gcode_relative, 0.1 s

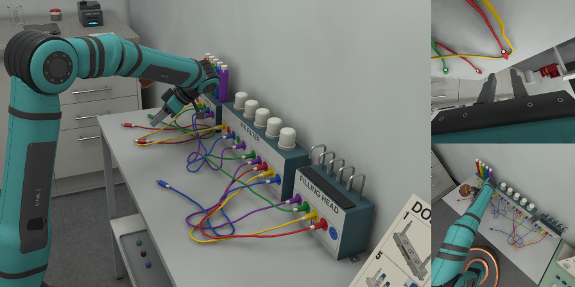R 498 433 85, -63 31 -71, -44 -90 0, 29. Camera 240 -906 710, 29 84 -46, 95 -32 2

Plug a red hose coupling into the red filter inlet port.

G91 G1 X-0.6 Y0.1 Z-0.4 A0.2 B0.0 C0.6 S29.2
